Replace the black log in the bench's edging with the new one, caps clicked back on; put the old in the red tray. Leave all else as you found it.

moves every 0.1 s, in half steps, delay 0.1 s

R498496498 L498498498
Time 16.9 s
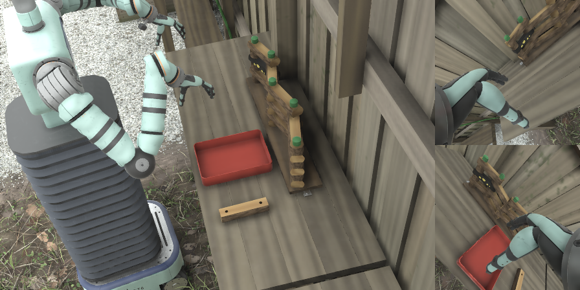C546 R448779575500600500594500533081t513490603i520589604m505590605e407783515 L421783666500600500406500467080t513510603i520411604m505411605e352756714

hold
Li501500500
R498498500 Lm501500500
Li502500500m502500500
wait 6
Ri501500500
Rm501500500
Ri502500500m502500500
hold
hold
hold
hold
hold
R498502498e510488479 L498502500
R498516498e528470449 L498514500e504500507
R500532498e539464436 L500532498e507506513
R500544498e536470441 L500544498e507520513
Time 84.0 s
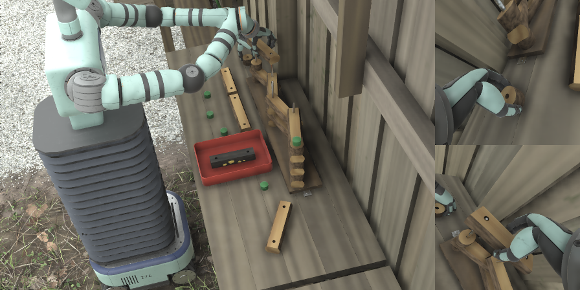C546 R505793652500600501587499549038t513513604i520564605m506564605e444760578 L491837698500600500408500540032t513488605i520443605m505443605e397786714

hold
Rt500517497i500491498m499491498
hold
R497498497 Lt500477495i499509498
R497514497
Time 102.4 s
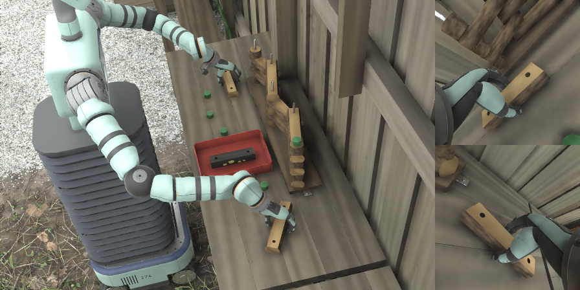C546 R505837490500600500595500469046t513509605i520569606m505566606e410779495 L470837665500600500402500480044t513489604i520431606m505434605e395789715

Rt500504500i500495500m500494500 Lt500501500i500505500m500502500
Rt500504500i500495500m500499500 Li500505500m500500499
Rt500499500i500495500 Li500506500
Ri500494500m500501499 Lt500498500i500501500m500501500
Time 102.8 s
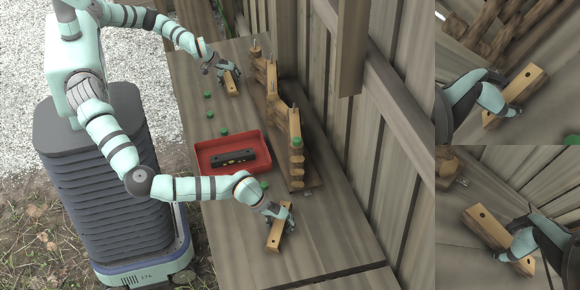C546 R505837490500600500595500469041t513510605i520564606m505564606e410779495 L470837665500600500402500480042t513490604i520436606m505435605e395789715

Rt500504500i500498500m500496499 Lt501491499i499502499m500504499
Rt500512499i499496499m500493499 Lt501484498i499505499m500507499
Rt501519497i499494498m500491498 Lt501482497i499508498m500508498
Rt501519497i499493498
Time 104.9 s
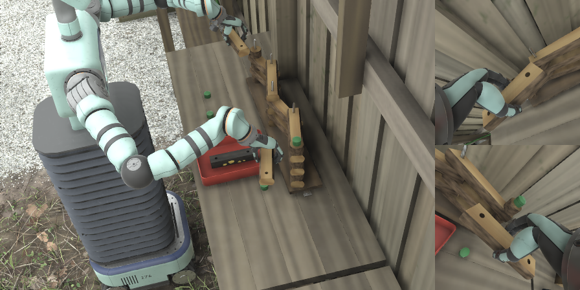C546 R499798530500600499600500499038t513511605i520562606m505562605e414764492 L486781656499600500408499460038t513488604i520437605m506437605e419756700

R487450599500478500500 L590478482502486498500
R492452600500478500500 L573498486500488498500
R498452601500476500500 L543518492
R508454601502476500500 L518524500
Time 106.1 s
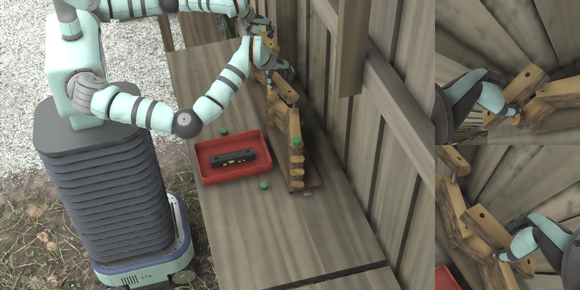C546 R517779588498600499589502546038t513511605i520562606m505562605e445760532 L505782652500600500412500452038t513488604i520437605m506437605e424753684

hold
hold
R498498498
hold
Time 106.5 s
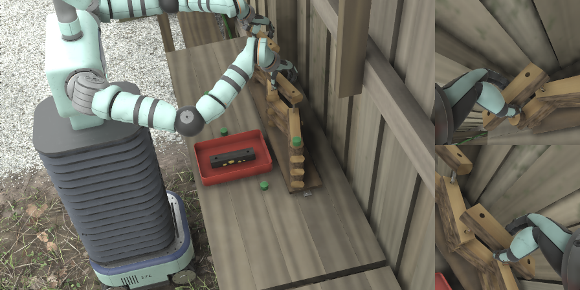C546 R518782589499600500589501546038t513511605i520562606m505562605e445761532 L505782652500600500412500452038t513488604i520437605m506437605e424753684

hold
hold
hold
Rt500518497i500491498m500491497
R494496499 L494496501
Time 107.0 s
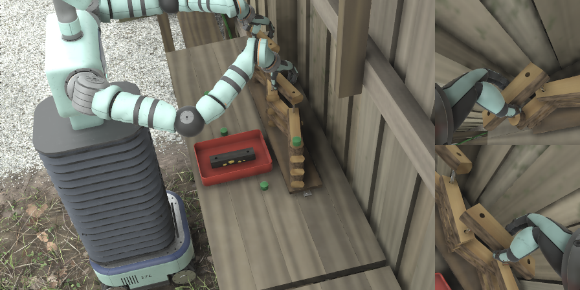C546 R518782589499600500589501546038t513511605i520562606m505562605e445761532 L505782652500600500412500452038t513488604i520437605m506437605e424753684

hold
hold
hold
R497504503502498498500 L495506503502498500500
R495514503 L495516503
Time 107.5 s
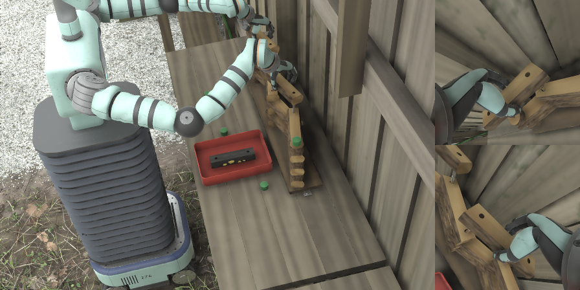C546 R518782589499600500589501546038t512511605i520562606m505562605e444762532 L505782652500600500413500452038t513488604i520437605m506437605e424753684

R494520501 L496520501
R496520501500500498500 L496522501
R496530501 L496532501
R496538501 L496538501
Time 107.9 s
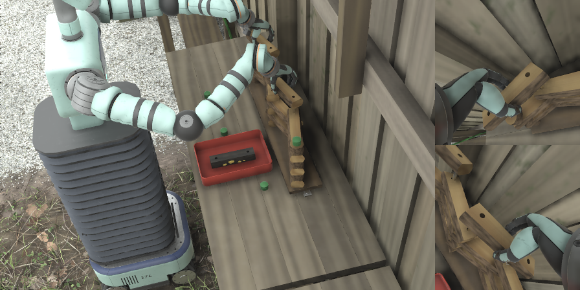C546 R518788589501600500589499546038t512511605i520562606m505562605e443766531 L505788652500600501413500451038t513488604i520437605m506437605e424757684

R496536501 L494532501
R496526501 L494522501
R496512501 L496512501
L496502501
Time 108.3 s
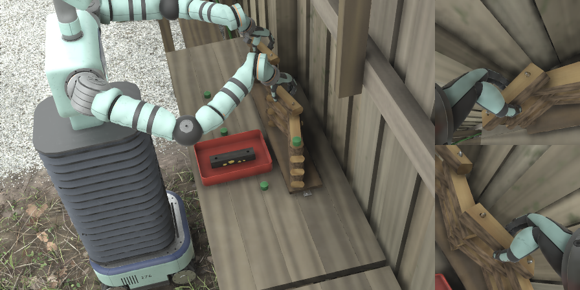C546 R518795589500600500589499546038t512511605i520562606m505562605e442769531 L505795652500600501413500451038t513488604i520437605m506437605e423760684

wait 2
Rt501514498i499494499m500493498 Lt500487498i500506499m499507498
R496496501t500505500i500498500m500498500 L496494501t500496500i500502500m500502500
Rt500499500i500501500m500501500 Lt500501500i500499500m500499500
Rt500499500i500501500m500501500 Lt500501500i500499500m500499500
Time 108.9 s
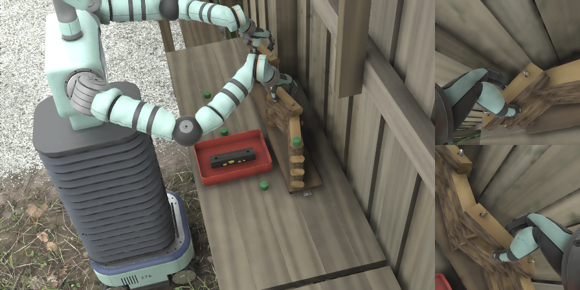C546 R518795589501600500589499546040t512511605i520563606m505563606e442769531 L505795652500600501413500451040t512489604i520436606m505436605e423760684

Rt500498500i500502500m500502500 Lt500501500i500498500m500498500
Rt500498500i500502500m500502500 Lt500502500i500498500m500498500
Rt500495500i500507500m500507500 Lt500505500i500493500m500494500
R496490501t500493500i500510500m500510500 L496492501t500507500i500491500m500492500
R496468501t500496500 L496470501t500505500m500493500
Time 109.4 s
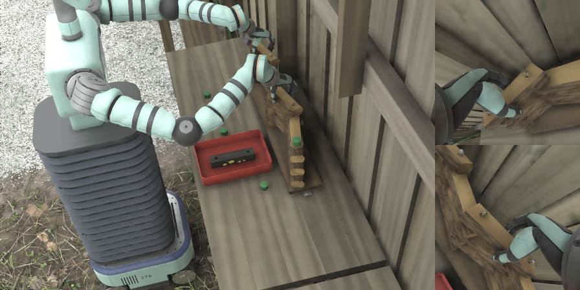C546 R517795589501600500589499546050t512506605i520569606m505569606e442769530 L505795652500600501413500451049t512493604i520430606m506431605e423760684

R496444501 L496446501
R493424495 L491426498
R485416487 L480418492
R461444462500504500500 L453446474500506500500e499482513
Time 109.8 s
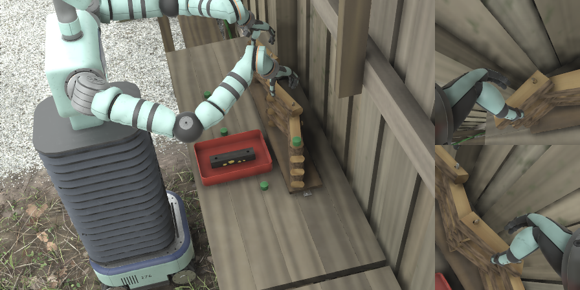C546 R517783588501600500589499546059t512503605i520575606m505575606e444762529 L504783652500600501413500451058t512496604i520425606m506426605e424753684

R438482434500510500500t500501500e467506427 L426484455500510500500e495506522
R431508419500512500500 L414510445500512500500
R434522416500510502500 L414526443500512502500
R443536418500510502500 L417542449498512502500
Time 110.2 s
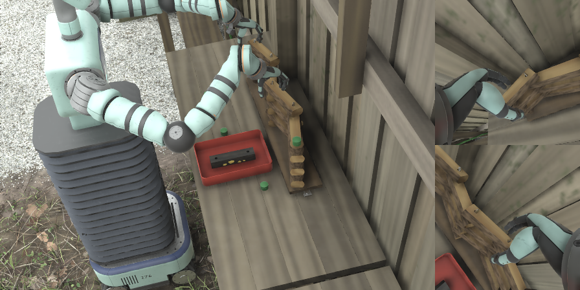C546 R504780573502600500592498540058t512504605i520575606m505575606e434763511 L489780642501600501409501458058t512496604i520425606m506426605e422757689

R455550418498512502500 L421554456498512502500
R468562421498512502500 L424564464498512502500
R479570425500512502500 L429572467498512502500
R488576429500512502500 L431578468498512502500
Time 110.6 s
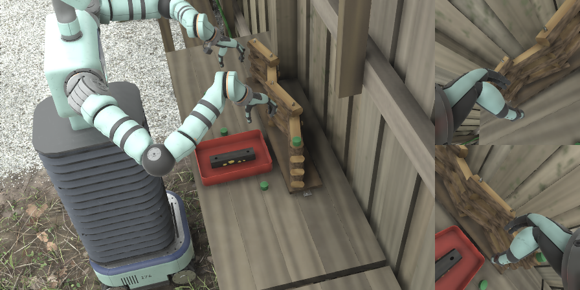C546 R496792555501600501595499532058t512504605i520575606m505575606e420767497 L473793632501600501406501466058t512496604i520425606m506426605e420766692

R495580431498510500500e456536479 L434578470500512500500
R499580433498510500500e462538488 L437578473500512500500
R500580436498510500500 L439578475498512502500
R500576447498510500500 L448574479498510502500
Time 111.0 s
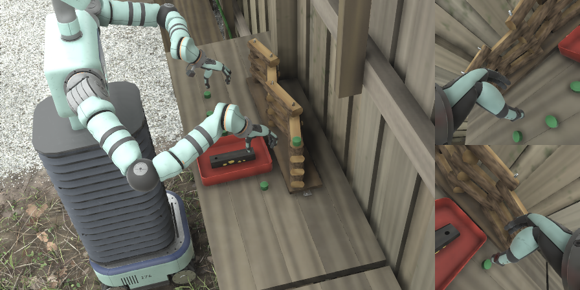C546 R496811540500600501597500524058t512504605i520575606m505575606e411774493 L459811625501600500403501475058t512496604i520425606m506426605e415778691

R499570459500508500500 L459568482498508500500
R499560476 L475558489500506500500
R499546488498502498500 L487544497
R499524496 L494524501
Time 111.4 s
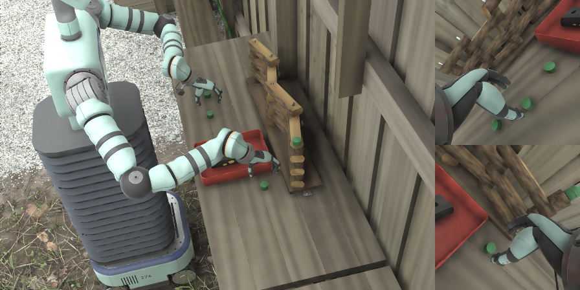C546 R496827531500600500598500520058t512504605i520575606m505575606e407780494 L451827622500600500402500481058t512496604i520425606m506426605e412785690

hold
R497496503500500500500
hold
hold
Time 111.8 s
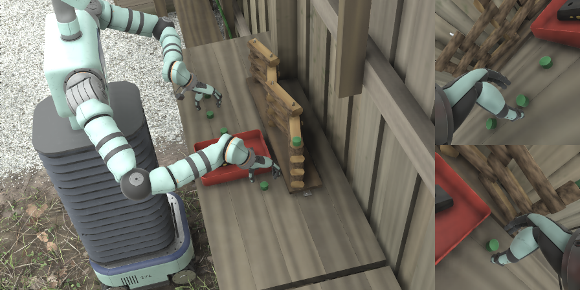C546 R496828531500600500598500520058t512504605i520575606m505575606e407781494 L451828622500600500402500481058t512496604i520425606m506426605e411786690

hold
hold
R498496502 L498498502
hold
R498496502
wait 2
R498518502t500502500i500499500m500497500 L500518500t500497500i500502500m500503500
R498538502t500504500i500497500m500495500 L500538500t500495500i500504500m500505500
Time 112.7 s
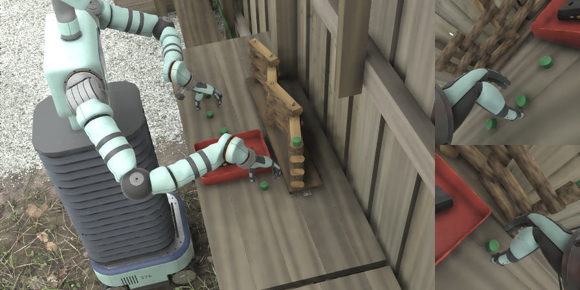C546 R496830532500600500598500520057t512504605i520575606m505574606e407782494 L452830622500600500402500480057t512496604i520426606m506426605e411787690

R498542500 L498542500t500495500m500505500
R498534500t500504500i500497500m500495500 L496538501t500495500i500504500m500505500
R497520503t500504500i500497500m500495500 L497520503t500496500i500504500m500505500
Rt500504500i500497500m500495500 L498504502t500496500i500505500m500505500
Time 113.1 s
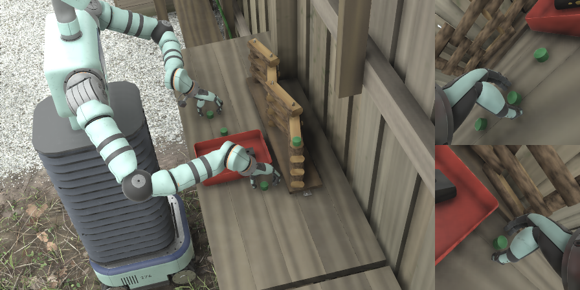C546 R496838532500600500598500520049t513508605i520571606m505569606e407786497 L452838622500600500402500480047t513491604i520430606m506432605e409790690

Rt500504500i500497500m500494500 Lt500496500i500505500m500505500
Rt500504500i500496500m500494500 Lt500496500i500505500m500505500
Rt500504500i500496500m500494500 Lt500496500i500505500m500505500
Rt500504500i500495500m500494500 Lt500496500i500506500m500505500
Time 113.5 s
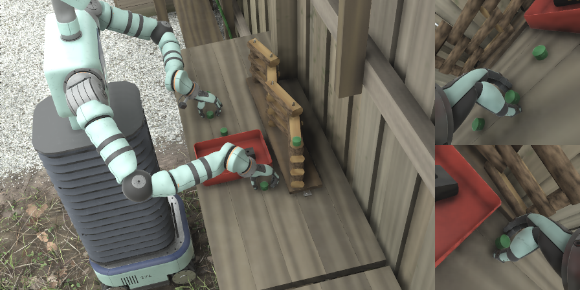C546 R496838532500600500598500520039t513513605i520567606m505562606e407786497 L452838622500600500402500481036t513486605i520436606m505438605e409790690

Rt500504500i500494500m500494500 Lt500496500i500506500m500505500
Rt500504500i500494500m500494500 Lt500496500i500506500m500505500
Rt500505500i500493500m500494500 Lt500496500i500506500m500505500
Rt500505500i500493500m500494500 Lt500495500i500506500m500505500
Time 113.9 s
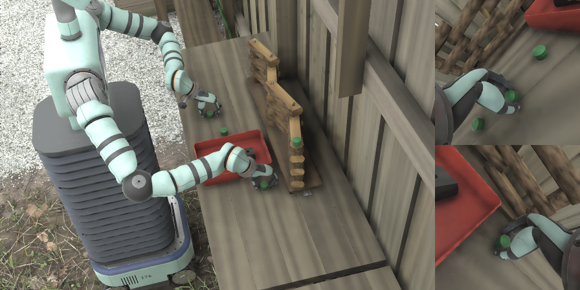C546 R496838532500600500598500520027t513517605i520560606m505554606e407786497 L452838622500600500402500481025t513482605i520443606m505444605e409790690

Rt500505500i500493500m500494500 Lt500495500i500506500m500505500
Rt500500499i500493499m500499499 Lt500500499i500506500m500501500
Ri500493500 Lt500497499i499502499m500502499
Ri499493500 Lt500493499i499502499m500503499
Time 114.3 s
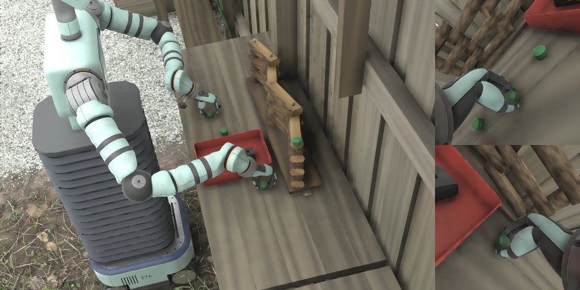C546 R496838532500600500598500520021t513518605i521552606m505552606e407786497 L452838622500600500402500481021t513481605i521449606m506447606e409790690

Rt500506499i499499499m500496499 Lm500503499
Rt500508499 Lt501493499
hold
hold
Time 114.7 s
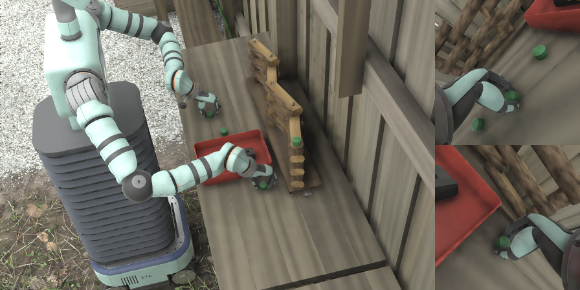C546 R496838532500600500598500520020t513519604i520551605m505551606e407786497 L452838622500600500402500481019t513480605i520448606m506447606e409790690

R498480500i500498500 L496480501
R498460500 L496458501
R498436502 L498436502e517476504
R497420505 L503418503e523466503
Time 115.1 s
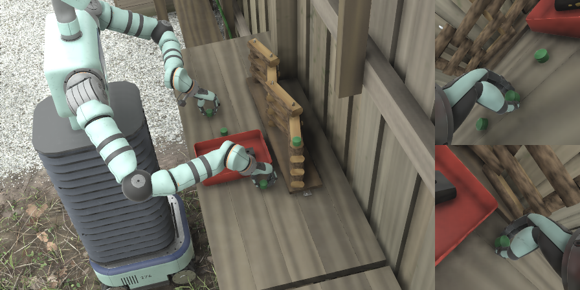C546 R496833531500600500598500520020t513519604i520552606m506551606e407782495 L452832622500600500402500481019t513479605i520448606m506447606e411787690

R498412509 L513412505e523460501
R499408515 L527410510
R502402526 L544410515
R502400536t501506499m500495498 L557412518
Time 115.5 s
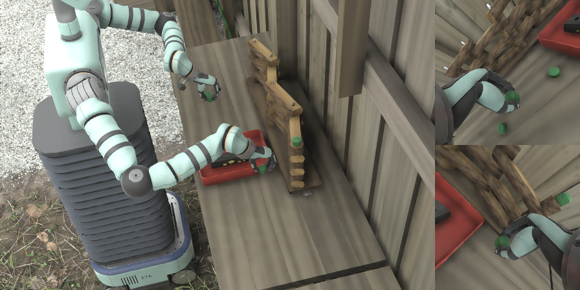C546 R497814534500600500598500520020t513519604i520551606m506551606e411773492 L456813623500600500402500481019t513479605i520448606m506447606e416777691

R506400544i499498499 L564414521
R508402547 L569416524
R518408553 L573420525
R530418561 L575424524
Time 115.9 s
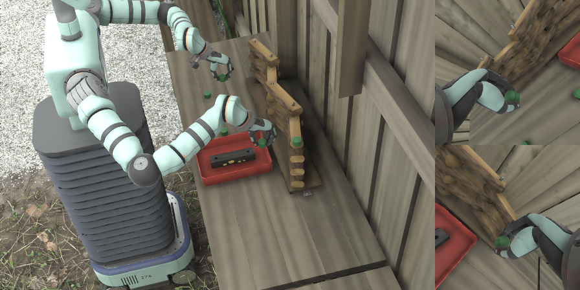C546 R499793543500600500598500520020t513519604i520551605m506551606e420764496 L472795627499600500402500480019t513479605i520448606m506447606e420765690

R544434570 L579432525
R556450576 L586442528
R564464578 L593454532
R568476575 L596466534
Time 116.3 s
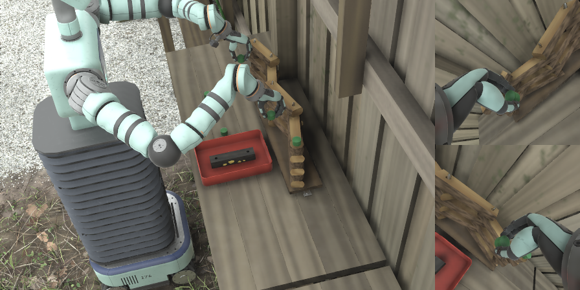C546 R510780559499600500598501520020t513519604i520551605m506551606e435760512 L491781633499600500402499481019t513479605i520448606m506447606e424756685

R565488572 L591480533
R557500563 L582494529
R536518541 L554516521
R515532519 L523532511
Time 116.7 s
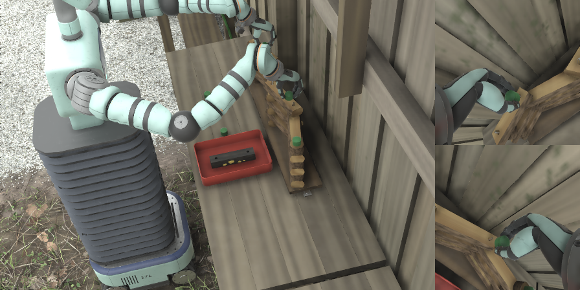C546 R524779573499600500598501520020t513519604i520551605m506551606e444758529 L510779639499600500402499481019t513479605i520448606m506447606e426750674

R502524508t499506499 L505524505
R498508502 L498508502
R496500501
hold
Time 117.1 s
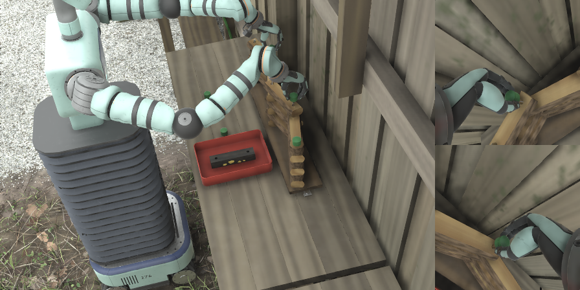C546 R525783574500600500598500520020t513519604i520551605m506551606e444760529 L512783640500600500402500481019t513479605i520448606m506447606e426751674

hold
Lt499494499i500503499
hold
hold
